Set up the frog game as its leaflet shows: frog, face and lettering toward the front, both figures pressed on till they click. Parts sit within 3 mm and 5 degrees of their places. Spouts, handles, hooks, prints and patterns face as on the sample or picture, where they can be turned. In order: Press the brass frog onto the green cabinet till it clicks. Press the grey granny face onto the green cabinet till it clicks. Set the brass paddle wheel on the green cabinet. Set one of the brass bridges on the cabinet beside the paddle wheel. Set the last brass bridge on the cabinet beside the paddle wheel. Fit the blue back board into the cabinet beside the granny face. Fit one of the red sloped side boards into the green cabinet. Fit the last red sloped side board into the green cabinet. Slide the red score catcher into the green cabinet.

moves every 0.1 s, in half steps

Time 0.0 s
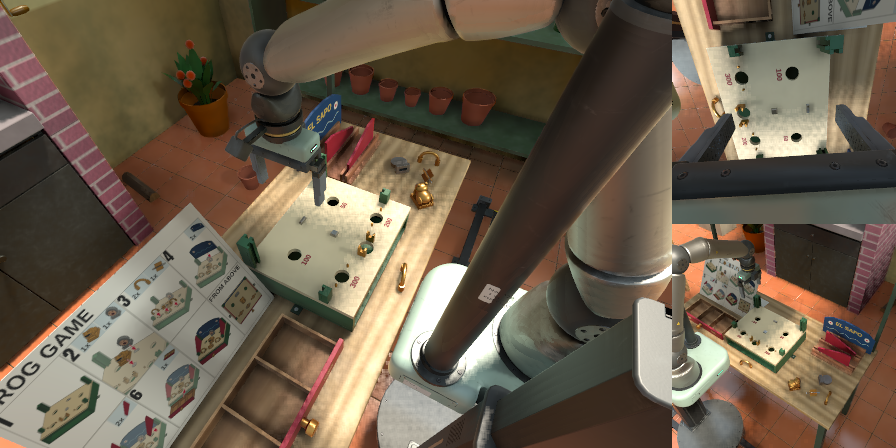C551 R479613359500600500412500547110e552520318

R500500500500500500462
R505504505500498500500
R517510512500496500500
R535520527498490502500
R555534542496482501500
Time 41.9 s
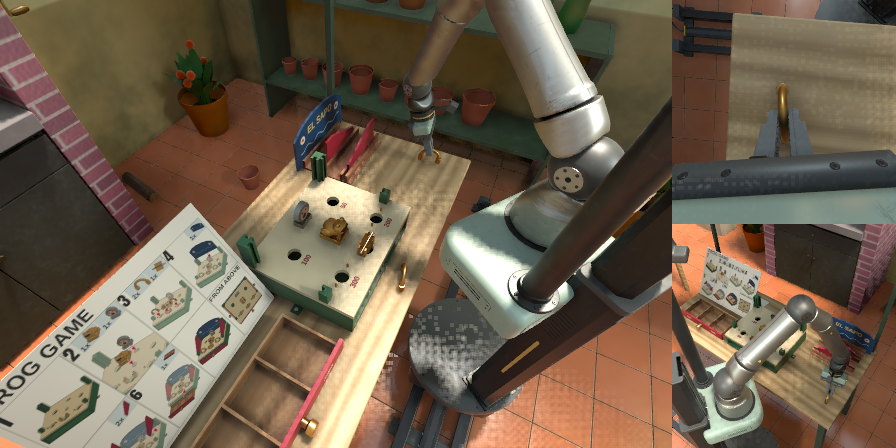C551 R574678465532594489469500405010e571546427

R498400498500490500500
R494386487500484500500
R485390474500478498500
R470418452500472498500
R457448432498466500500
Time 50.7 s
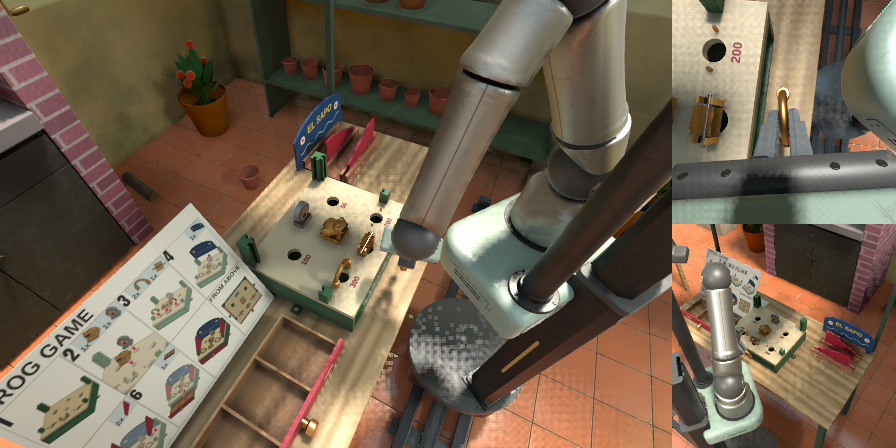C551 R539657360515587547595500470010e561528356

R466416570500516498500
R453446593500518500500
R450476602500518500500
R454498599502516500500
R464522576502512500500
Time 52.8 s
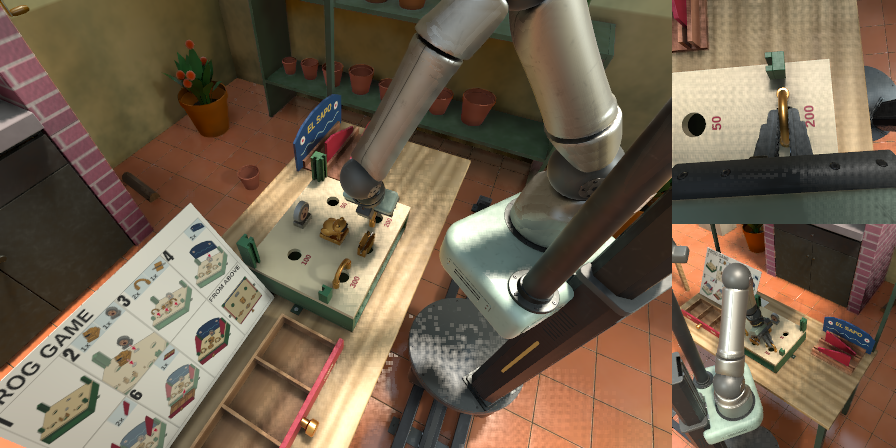C551 R525660389523587544588500453010e556530371

hold
hold
R500502500500500500519
hold
hold
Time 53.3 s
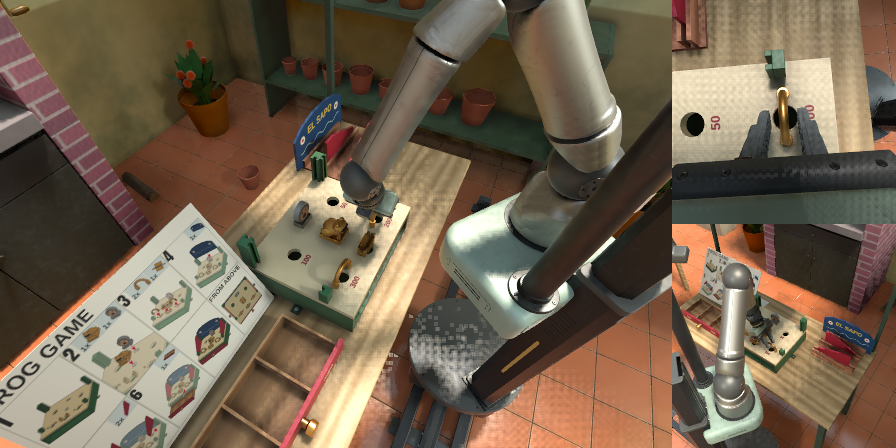C551 R525660389523587544588500453029e555531371

hold
R500496500
R500482500
R500466502
R497450510498500500500
R491442521498500502512
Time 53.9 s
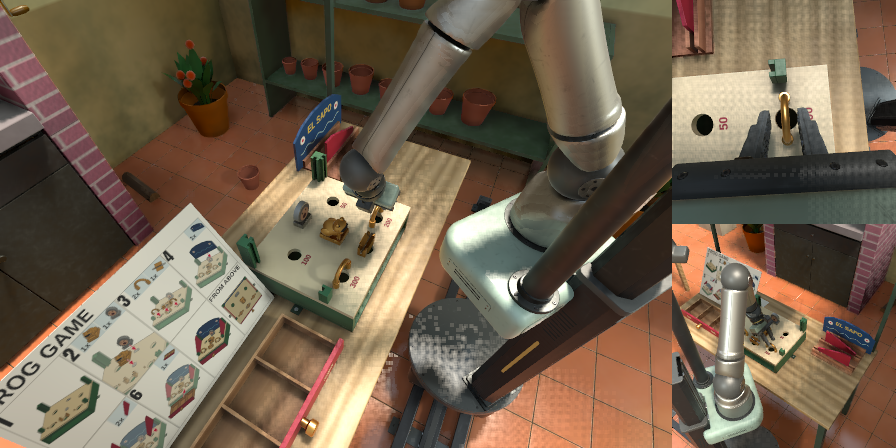C551 R525653390523587544588500453029e561527372

R482458546496500503500
R470480571492500503500
R458492601489500505500
R453494621489500507500e491512551
R450494629489500507500
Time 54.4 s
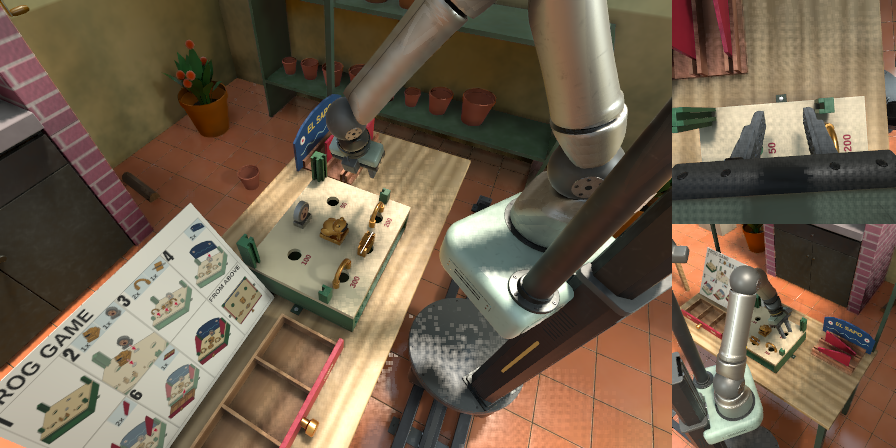C551 R516647413520591536588500453041e564526383

R446492630491500507500
R446492632491500507500
R448494632489500507500
R448494632489500507500
R446492630489500507500
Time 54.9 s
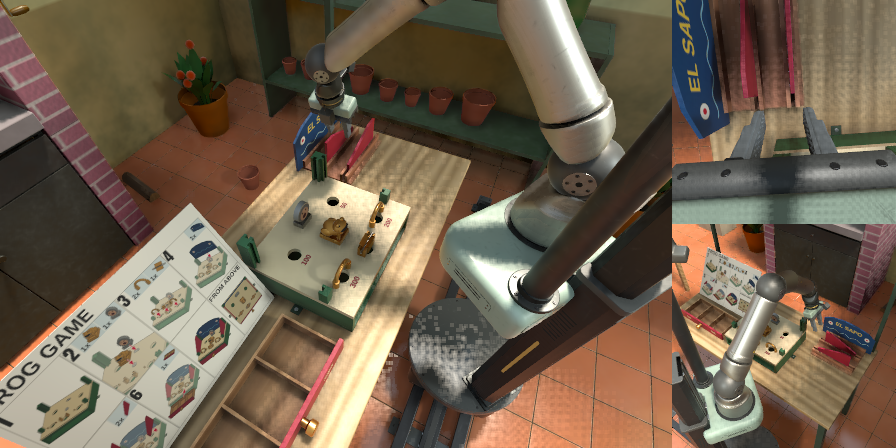C551 R501645449515595526588500453041e559536403

R446492630489500507500
R449494626491500507500
R455494611491500507500
R462496590491500507500
R473498563
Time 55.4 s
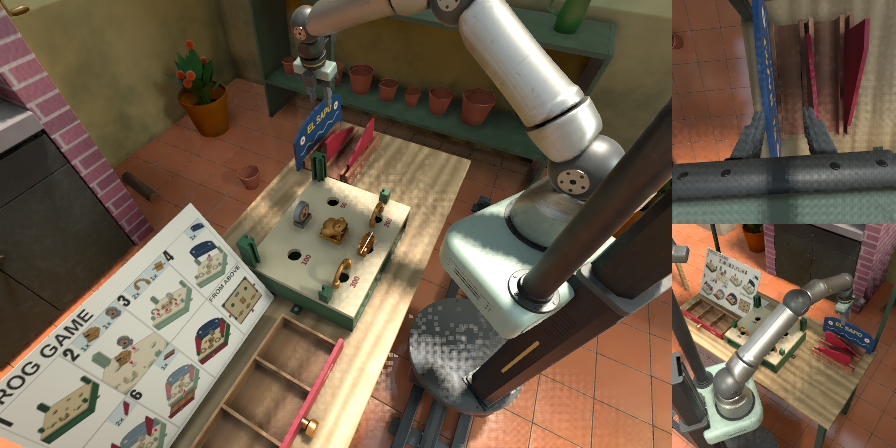C551 R488642482509598516588499453041e554557424

R483498536498500502500
R490498515
R497500506500500502500
hold
hold
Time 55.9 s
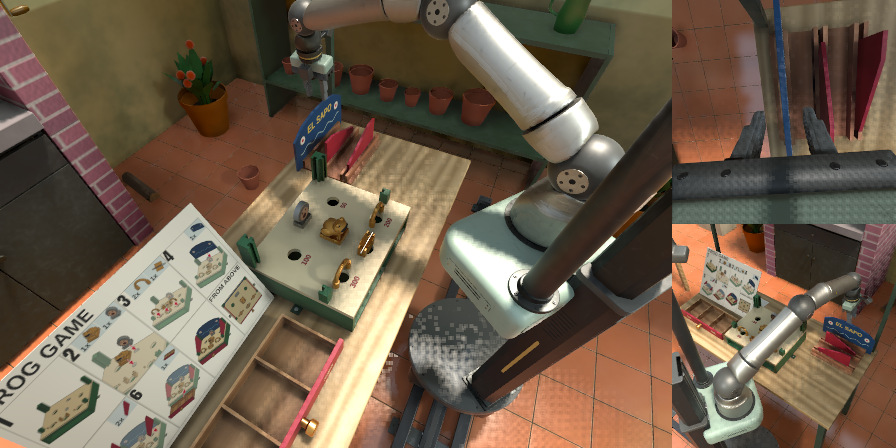C551 R486642487508599515588500453041e552563427

hold
hold
R498500498
hold
hold
hold
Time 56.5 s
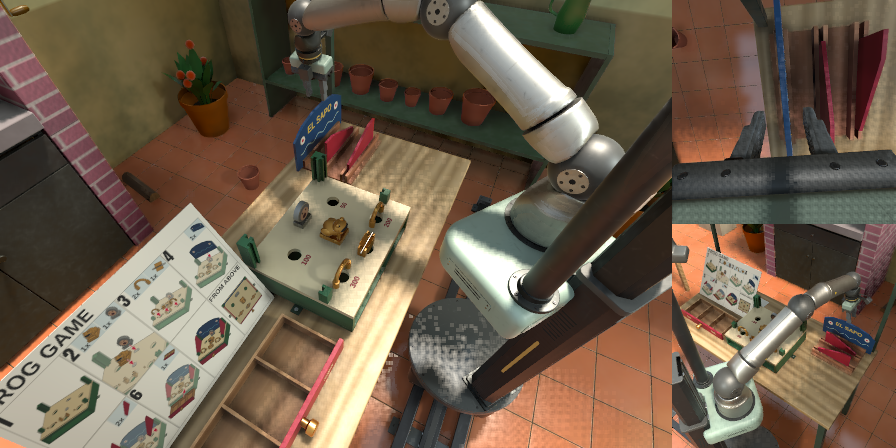C551 R486642486508599515588500453041e552563426

R500512500
R500526500
R500544500
R500554498
R500552498
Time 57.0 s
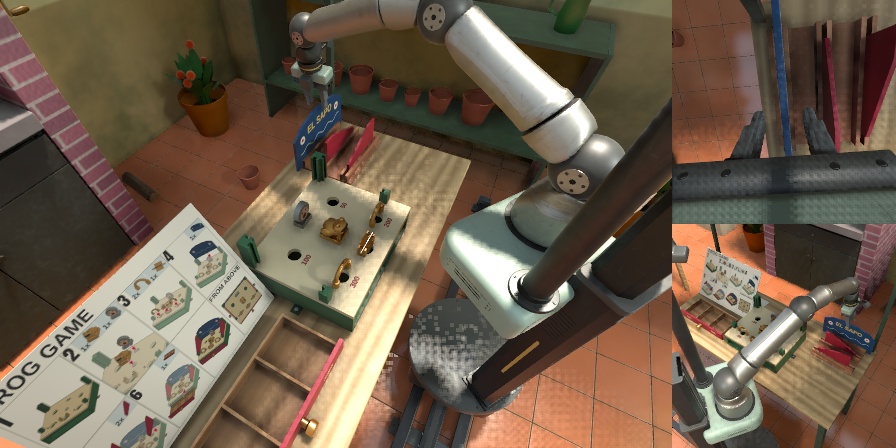C551 R486651486508599515588500453041e551566427

R502542500
R502530500
R500520500
R500510500
R500502500
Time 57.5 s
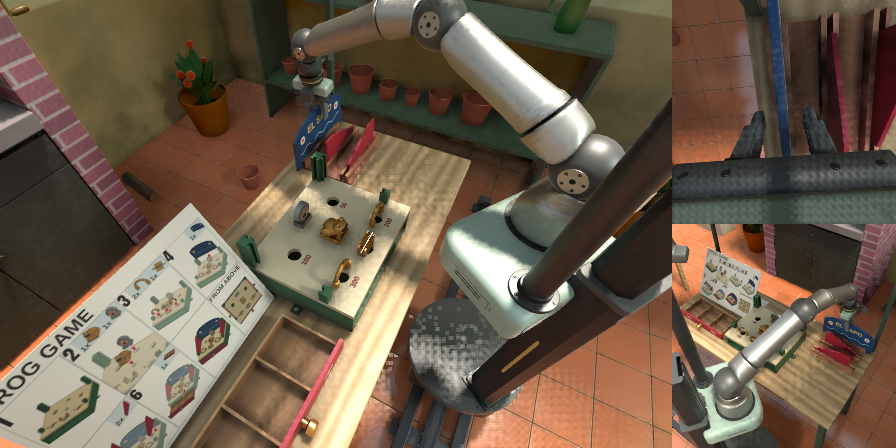C551 R486659486508599515588500453041e550569428

hold
R500500500500500500460
hold
hold
hold
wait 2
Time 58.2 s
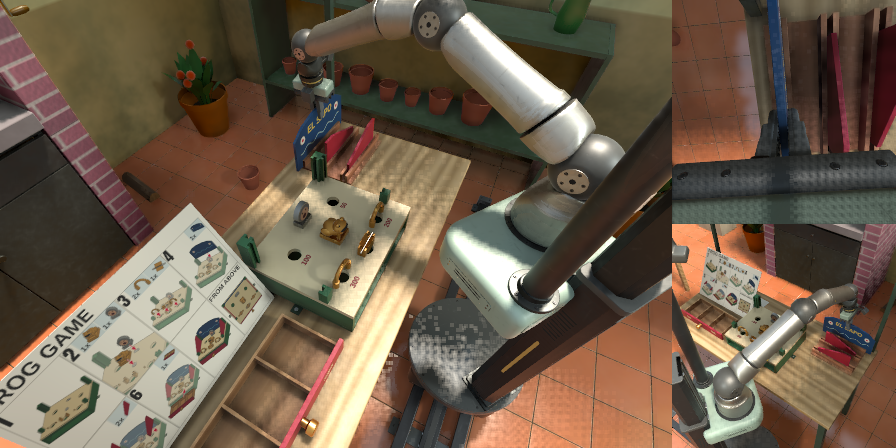C551 R486659486508599515588500453008e550569428

R500484500
R500464500
R500430500
R498404498
R497384494
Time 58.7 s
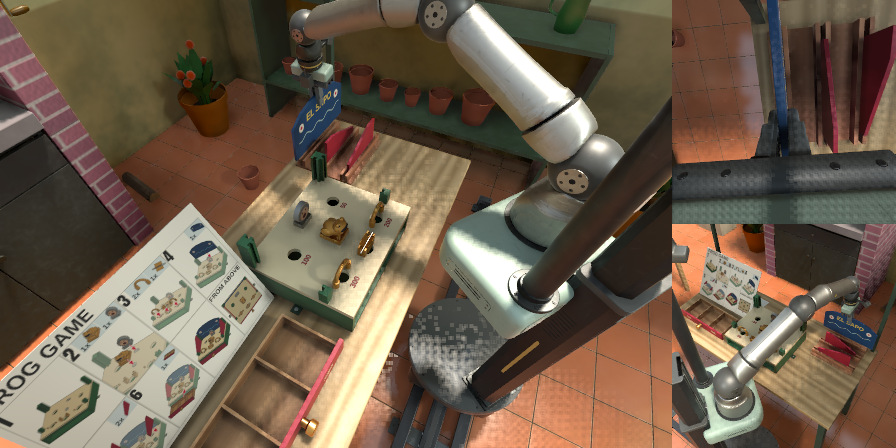C551 R486645486508599515588500453008e552563427

R496378483
R493392459
R489416432
R483446403
R478472382
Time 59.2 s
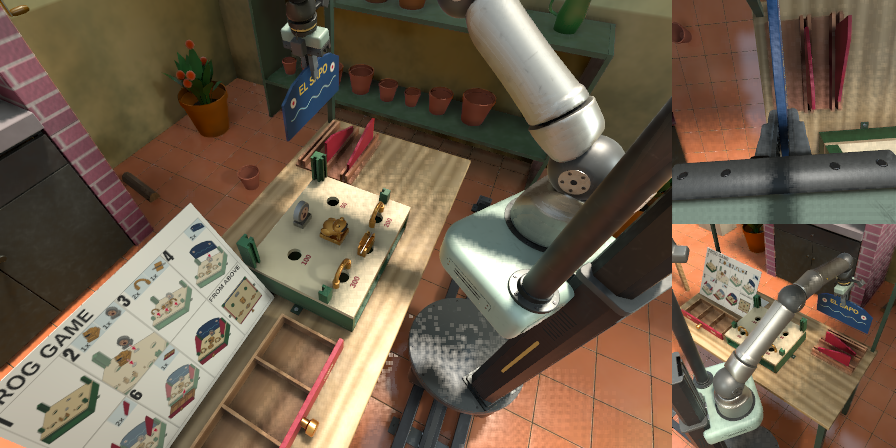C551 R483619471508599515588500453008e556548416

R475486372
R477492370
R477494368
R475494368
R475494368
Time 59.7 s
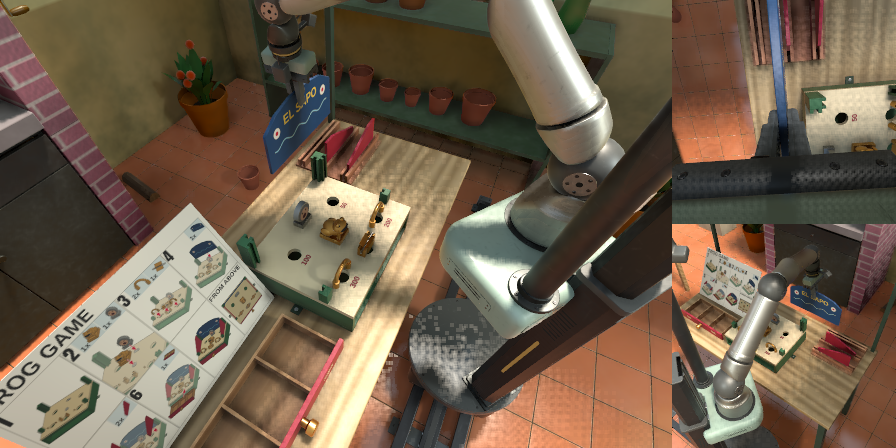C551 R477617435508598515588500453008e556537400

R477494370
R477492370
R477494374
R480494390
R485494413
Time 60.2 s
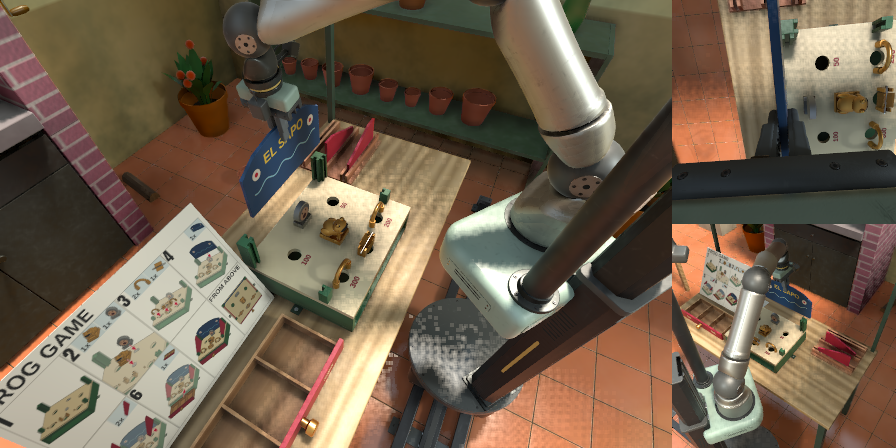C551 R471615400508598515588500453008e553535387

R489498446
R494502471
R497508490
R500514498
R500510500
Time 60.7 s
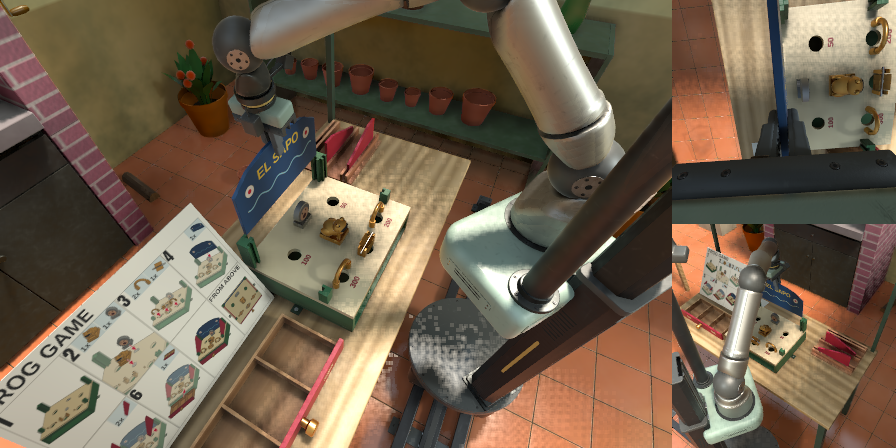C551 R469617392508599515588500453008e552535384

hold
hold
R500502500
R500506502
R500510502
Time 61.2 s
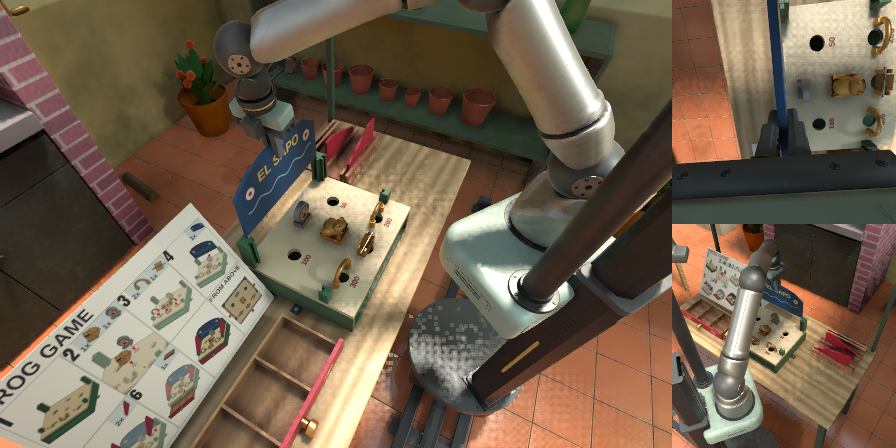C551 R469618392508599515588500453008e551536384

R500510502
R500510500
R500510500
R500510500
hold
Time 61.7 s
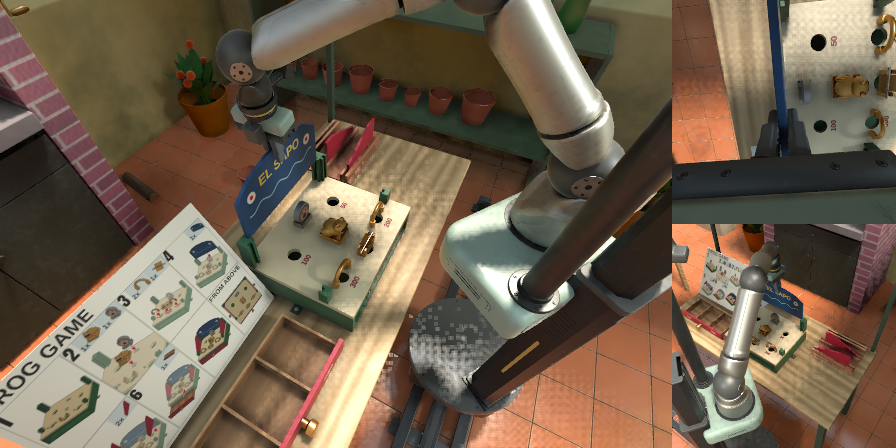C551 R469621392508599515588500453008e550536384

hold
hold
hold
R500508500
R500518500
R500532500
